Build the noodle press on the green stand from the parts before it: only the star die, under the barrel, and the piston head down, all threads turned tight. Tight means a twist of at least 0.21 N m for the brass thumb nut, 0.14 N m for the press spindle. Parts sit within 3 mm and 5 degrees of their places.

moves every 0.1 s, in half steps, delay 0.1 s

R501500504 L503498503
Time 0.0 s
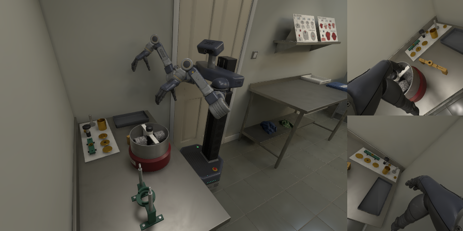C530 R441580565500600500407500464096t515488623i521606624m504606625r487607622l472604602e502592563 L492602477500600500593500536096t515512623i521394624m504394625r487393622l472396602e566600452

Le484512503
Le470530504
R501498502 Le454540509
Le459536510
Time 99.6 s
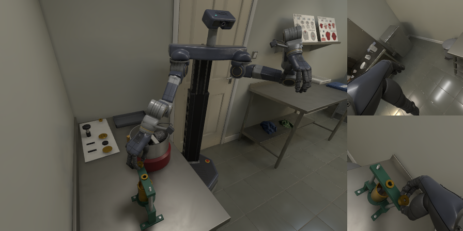C530 R469629373500600500429500429019t509530624i525563625m506565625r491541557l479540552e489609465 L637558435500600500488500599096t515512623i521394624m504394625r487393622l472396602e677563494

R497498505500530500500
Rt515534485r499502499l500501499
R497498505502506499500
Rt516533486m500482492
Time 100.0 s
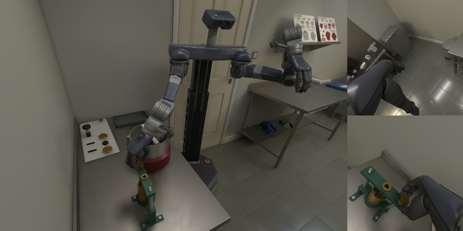C530 R469629373500600500421500439020t509530624i525563625m506565625r490542556l478542551e491608463 L637558435500600500488500599096t515512623i521394624m504394625r487393622l472396602e677563494

hold
Rt516533486
hold
Rt508518495i498492498m499491497
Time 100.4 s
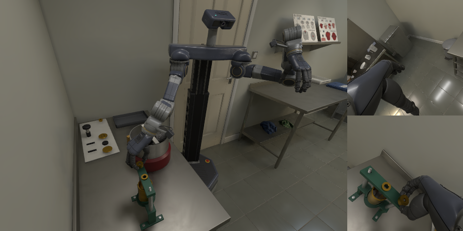C530 R468629373500600500420500439020t511529624i525563625m507565625r490543556l478542551e491608463 L637558435500600500488500599096t515512623i521394624m504394625r487393622l472396602e677563494

Rt499500500i500499500m499500500
Rt499499500i500501500m500501500
R497498505500500500500t500498500i500503500m500502500
Rt500497500i499503500m500504500
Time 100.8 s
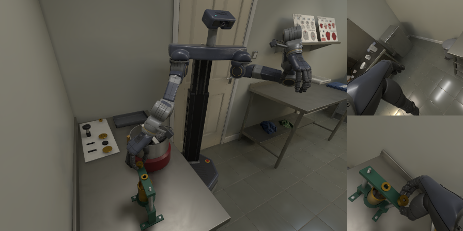C530 R468628373500600500420500440025t510527624i526566626m507567626r490543556l478542551e491608463 L637558435500600500488500599096t515512623i521394624m504394625r487393622l472396602e677563494

Rt502494500i499505500m500505500r500499502l500499501
Rt503496500m500503500r501497503l501498505
Rt504498500i499502500r500498506l500499504
Rr500499504l501498504
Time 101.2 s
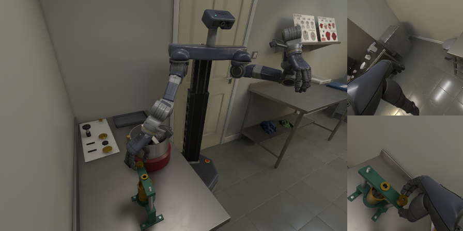C530 R468628373500600500420500440034t513522624i525571626m507571626r490540559l478540554e491608463 L637558435500600500488500599096t515512623i521394624m504394625r487393622l472396602e677563494

Rt502501500m500499500r500500503l501499504
R500498503500490500500r500500502l501499504
R500500503500470500500r500500502
R500500503500458500500r500500502
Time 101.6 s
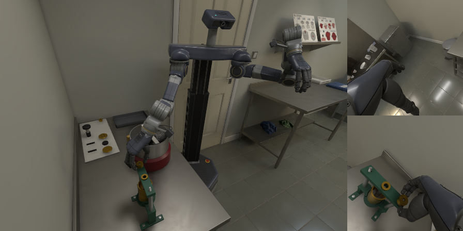C530 R468628373500600500427500431032t514523624i524570626m507570626r490540563l479539559e490609464 L637558435500600500488500599096t515512623i521394624m504394625r487393622l472396602e677563494

R500500503500454500500r500500502
R498498501500464500500r500500502
hold
R500498503499496498500
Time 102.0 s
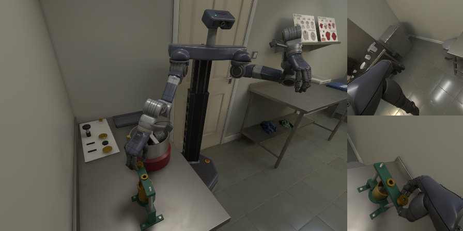C530 R468629373500600500446500416032t514523624i524570626m507570626r490540565l479539559e487611466 L637558435500600500488500599096t515512623i521394624m504394625r487393622l472396602e677563494

hold
R501498502500500500500
hold
R500498503
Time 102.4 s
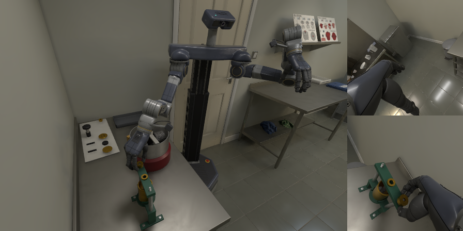C530 R468628373500600500447500416032t515523624i524570626m507570626r490540566l479539559e487611466 L637558435500600500488500599096t515512623i521394624m504394625r487393622l472396602e677563494

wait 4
R501500504t500508500i500491500m500494500
Rt500511500i500489500
R501500502t500507500i500494499m500494499
Rt501506498i499494498
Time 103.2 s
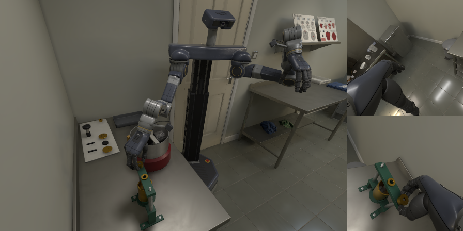C530 R468629373500600500446500416024t514527625i525566627m507566626r490540566l479539559e487611467 L637558435500600500488500599096t515512623i521394624m504394625r487393622l472396602e677563494

Rt503520493i497488496m499490496r500501498l500501498
R500498503500504500500t504533486i497482494m499484493r500500497l501500497
R500498503500522500500t505536484i496479493m499482492r500500497l501500497
R500498503500540500500t505536484i496478492r500500497l501500497
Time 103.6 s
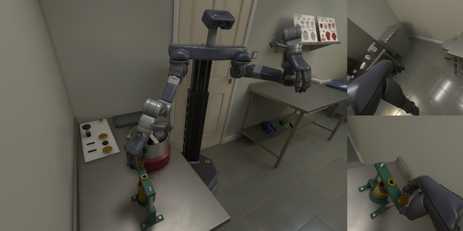C530 R468629373500600500443500418021t515529624i525565626m506564625r490540563l479539557e488611466 L637558435500600500488500599096t515512623i521394624m504394625r487393622l472396602e677563494

R498498504500548500500t505529489i497482494m499486494r500500497
R497498505500550500500r500500497l500500498
R497498505500548500500t510532486i497482493m500483492r500500497l500500498
R496498508501542502500t513535485m500482492l500501498
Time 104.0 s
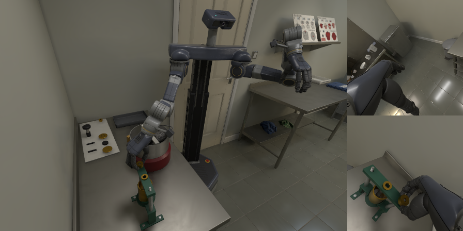C530 R469629373500600500419500442019t508530623i526563625m505565626r490540560l479539554e492607462 L637559435500600500488500599096t515512623i521394624m504394625r487393622l472396602e677563494

R496498508501526502500t515533486r500501498l500501498
Rt517532487i495484494
hold
Rt515531487i495481493m499487494r499501499l500501499
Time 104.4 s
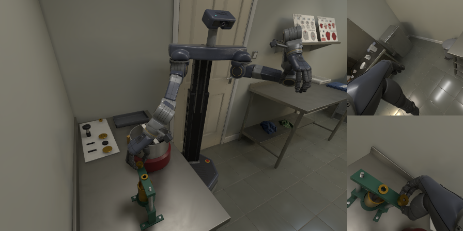C530 R468629374500600500411500455018t509530623i526564625m506562625r490541558l479540552e493605460 L637558435500600500488500599096t515512623i521394624m504394625r487393622l472396602e677563494

Rt514530487m499489495
hold
Rt514530488i496481493m500490496r500501499l500501499
hold
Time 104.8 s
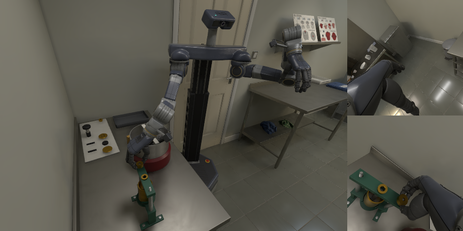C530 R468629374500600500411500455018t510530624i524565626m505561624r490542557l478541551e493605460 L637558435500600500488500599096t515512623i521394624m504394625r487393622l472396602e677563494

R501498502500506500500t515530488r500501499
R501498502500514500500
R501498502500514500500
hold
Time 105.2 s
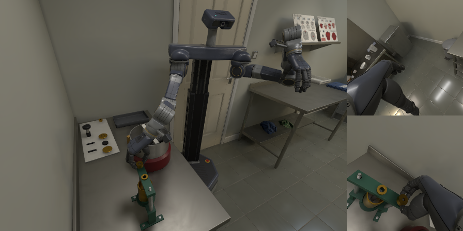C530 R468629374499600500408500460018t510530624i524565626m506561625r490542556l478542550e494604459 L637558435500600500488500599096t515512623i521394624m504394625r487393622l472396602e677563494

Rt516529488m500491495r500501500
hold
hold
R503496500499502498500t509515496i499490497m499496499
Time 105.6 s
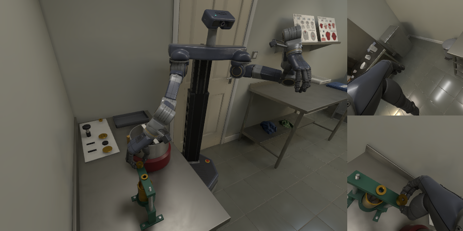C530 R467629374499600501408500461017t512530624i523565626m506559623r490543556l478542550e494604459 L637558435500600500488500599096t515512623i521394624m504394625r487393622l472396602e677563494

Rt497500500i501500500m500503502r500499500
Rt497498500i501501500m500505502
Rt498497500i500502500m500506502
Rt500497500i500503500m500506501
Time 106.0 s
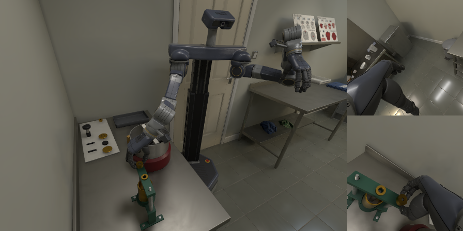C530 R468629374500600500408500462022t509528624i524567626m506562624r490542556l478542550e494603459 L637558435500600500488500599096t515512623i521394624m504394625r487393622l472396602e677563494

Rt502494500i500505500m500507500r500499502l500499501
Rt504496500i500503500m501507500r500497503l501498505
Rt504498500i500501499m501504500r500499506l500499504
Rt503500500m500501500r500499504l501498504
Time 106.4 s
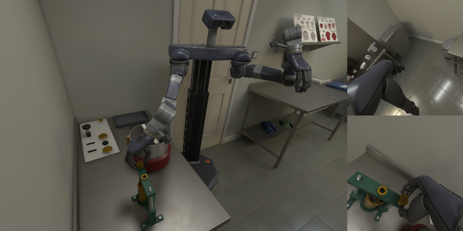C530 R468628374500600500408500462033t513523624i524571626m506571625r490540559l478540554e494603459 L637558435500600500488500599096t515512623i521394624m504394625r487393622l472396602e677563494

Rr500500503l501499504
R498500501500490500500t501500500r500500502l501499504
R500500500500472500500r500500502
R501500502500454500500r500500502l500500502
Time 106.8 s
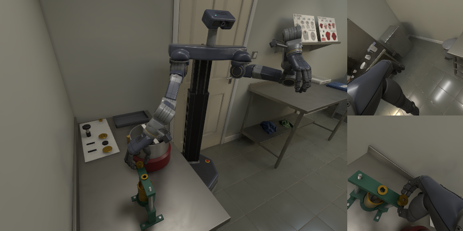C530 R468629373500600500410500456033t514523624i524571625m506571625r490540563l479539558e494604460 L637558435500600500488500599096t515512623i521394624m504394625r487393622l472396602e677563494

R500500503500440500500r500500502e471528528
R498498501500438500500r500500502
R500498503500446500500
R500498503499464498500
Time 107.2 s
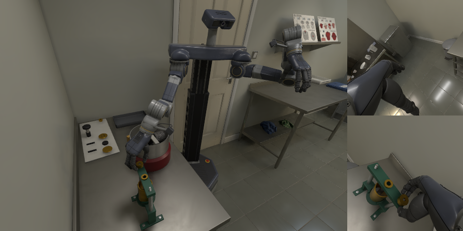C530 R468629373500600500440500420033t514523624i524571625m506571625r490540566l479539560e488610466 L637558435500600500488500599096t515512623i521394624m504394625r487393622l472396602e677563494

R500498503499484498500
hold
hold
hold
R500498500t501507500i500493500m500492500
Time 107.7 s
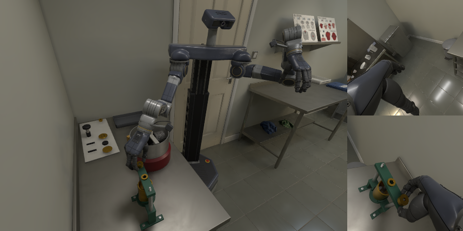C530 R468629373500600500446500416033t514523624i524571625m506570625r490540566l479539560e487611467 L637558435500600500488500599096t515512623i521394624m504394625r487393622l472396602e677563494

Rt501511500i500489500m500489500
Rt501503500i500497500m500499500
R501500502t501510498i499498499m500498498r500500499l500500499
Rt502524492i498492497m500491495r500500497l500500497
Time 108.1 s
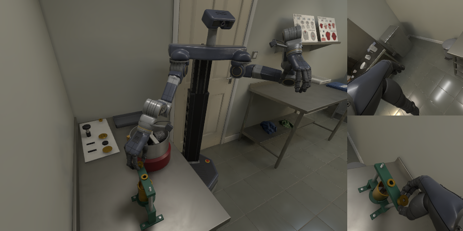C530 R468629373500600500446500416025t515526625i524566626m506566626r490540566l479539560e487611466 L637558435500600500488500599096t515512623i521394624m504394625r487393622l472396602e677563494

R501500502500504500500t503531488i498487495m500486494l501500497
R500498500500520500500t504530487i498486495r500500497
R500498500500538500500t504533485i497485494m499484493r500500497l501501498
R498498501498546501500i497485495l500500498
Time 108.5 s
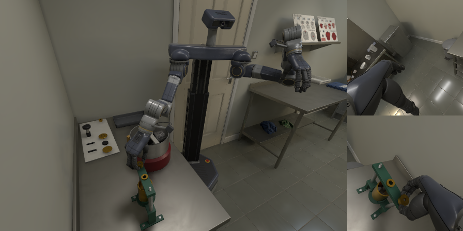C530 R468629373501600500437501422021t514529624i524565624m507565624r490540562l479539557e488610466 L637558435500600500488500599096t515512623i521394624m504394625r487393622l472396602e677563494

R497498503498548501500t506532486r500500497l500500498
R497498503500546500500r500500497l500500498
R497498503500538500500
R497498503500522500500r500501498l500501498
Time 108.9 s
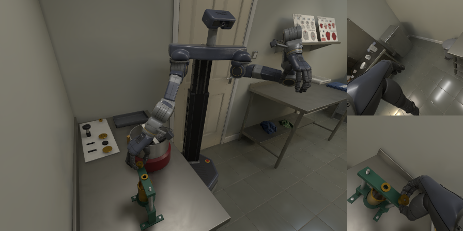C530 R469629373500600500415500447021t513530623i523565625m506565624r490540559l479540554e492607462 L637558435500600500488500599096t515512623i521394624m504394625r487393622l472396602e677563494

hold
hold
R497498503500518500500r499501499l500501499
R497498503500536500500
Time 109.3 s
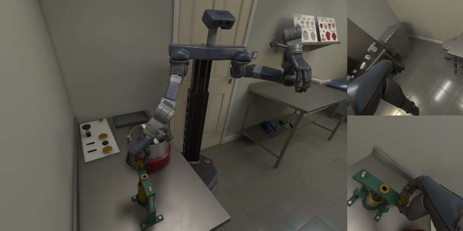C530 R469629373500600500409500458021t514529624i523565625m506565624r490541557l479541552e494604460 L637558435500600500488500599096t515512623i521394624m504394625r487393622l472396602e677563494

R498498504501538502500
R497498505500532500500m500485493r500501499l500501499
R497498505500520500500
hold
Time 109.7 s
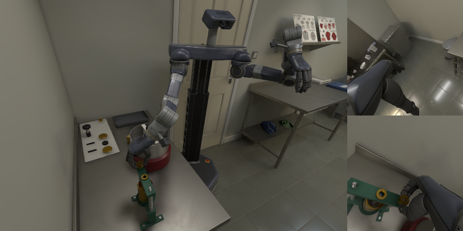C530 R469629373500600500402500479021t514530624i524565625m506565624r490542556l478542551e496598456 L637559435500600500488500599096t515512623i521394624m504394625r487393622l472396602e677563494

hold
R497498505500518500500
R497498505500534500500
R497498503500538500500
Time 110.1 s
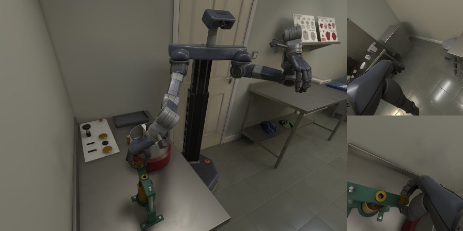C530 R469629373500600500400500492021t512530623i524565625m506566624r490542556l478542551e498593453 L637558435500600500488500599096t515512623i521394624m504394625r487393622l472396602e677563494

R497498505500534500500
R496498508500520500500t511532486m499484493r500501500
hold
hold
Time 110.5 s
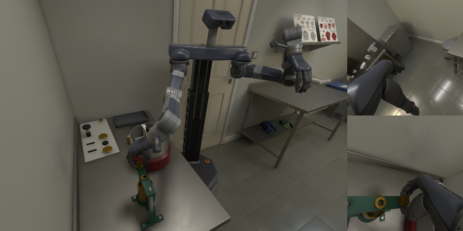C530 R468629372500600500400500507020t509530623i524564624m506566625r490543556l478542551e500585450 L637559435500600500488500599096t515512623i521394624m504394625r487393622l472396602e677563494

Rt511525491i498490497m499487495
Rt504509498i499497499m500495499
Rt500499500i500501500m500501500
Rt500498500i500502500m500502500
Rt500498500i500503500m500504500
R499498506t500498500i500503500
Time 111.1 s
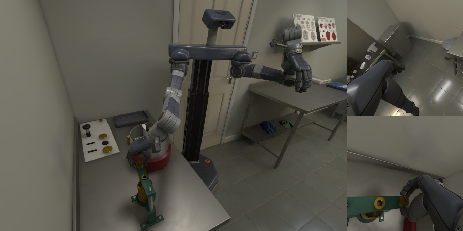C530 R468629373500600500400500508026t509526623i524566625m506567625r490543556l478542551e500584450 L637558435500600500488500599096t515512623i521394624m504394625r487393622l472396602e677563494

Rt500499499m500501500
Rt500499499i499500500
R501498504500496500500i500499500
R500498503500480500500t501498500i500499500r500499501l500499501
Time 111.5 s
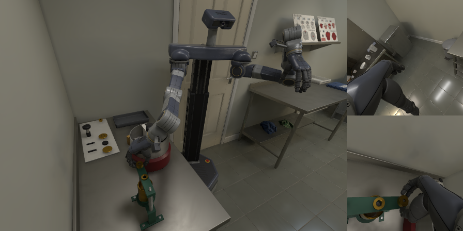C530 R468629373500600500400500508029t509525623i524568625m506570625r490543556l478542551e500585450 L637558435500600500488500599096t515512623i521394624m504394625r487393622l472396602e677563494

R500500503500460500500t504499501i500501500r500500503
R498500504500442500500t505499501i500502500m500501500r500499504l500499504
R498500504500428500500t504500501r500497505l501497505
R500500503500420500500t503500501i500502501r500498506l501498506
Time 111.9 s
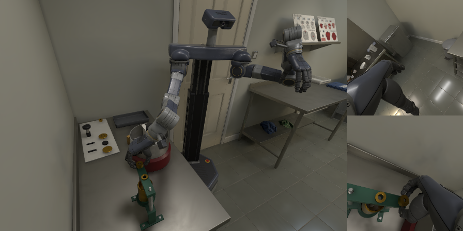C530 R468629373500600500404500473031t513523623i524569625m506570625r490542559l478541553e495602458 L637558435500600500488500599096t515512623i521394624m504394625r487393622l472396602e677563494

R500498503500416500500e463550540
R500498503500416500500r500501503l500500503
R500498503499416498500r500500502
R500498503499428498500
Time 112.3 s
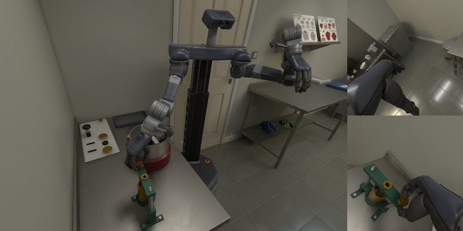C530 R468629373500600500438500421032t515523624i524570626m506570625r490540565l478539559e488611466 L637558435500600500488500599096t515512623i521394624m504394625r487393622l472396602e677563494

R500498503500442500500
R500498503500466500500
R498498501500488500500
hold
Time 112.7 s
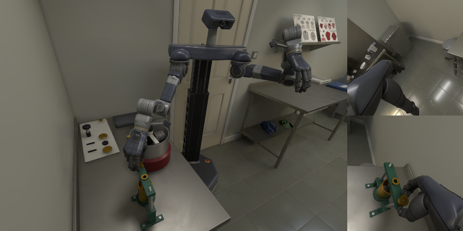C530 R468629373500600500470500405032t515523624i524570626m506570625r490540566l478539559e485611468 L637558435500600500488500599096t515512623i521394624m504394625r487393622l472396602e677563494

R500498503
Rt500503500i500496500m500498500
Rt500511500i500494500m500490500
R501498504i500494499m500490500
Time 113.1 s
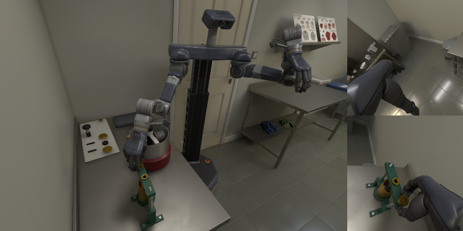C530 R468629373500600500470500405029t515525624i524568626m506569625r490540566l478539559e485611468 L637558435500600500488500599096t515512623i521394624m504394625r487393622l472396602e677563494

Rt500499500i500494500m500495500
Rt501511496i499493498m500496497r500500499
Rt503525491i497487496m499489494r500500497l501501498
R501500504t505538484i497482493m499483492
Rt504532487i497484494m499486494r500500497l501501497
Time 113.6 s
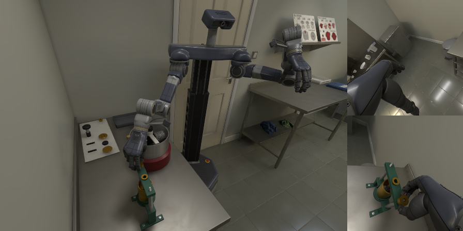C530 R468629373500600500470500405021t515528624i524565626m506565625r490540564l479539558e485611468 L637558435500600500488500599096t515512623i521394624m504394625r487393622l472396602e677563494

Rt503526491i498487496m500488496r500500497
Rm500488495r500500497l500500498
Rr500500497l500500498
R500498503500516500500
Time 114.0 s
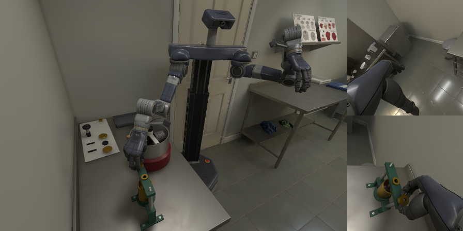C530 R468629373500600500470500405021t515529624i524565626m506565625r490540561l479540555e485611468 L637558435500600500488500599096t515512623i521394624m504394625r487393622l472396602e677563494

R500498503500536500500r500501497l500501498
R500498503500544500500
R498498504500542500500t506529489i497485495m499485494l500501498
R495498504500526500500t509532487i497484494m499483493r499501499l500501498
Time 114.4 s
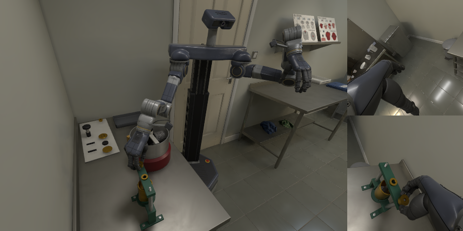C530 R469629373500600500447500415021t510530624i525564625m507566625r490541558l478541553e488611466 L637558435500600500488500599096t515512623i521394624m504394625r487393622l472396602e677563494

R495498504500510500500t511535484i496482493m498481491r499501499
Rt513535484
Rr500501499
hold
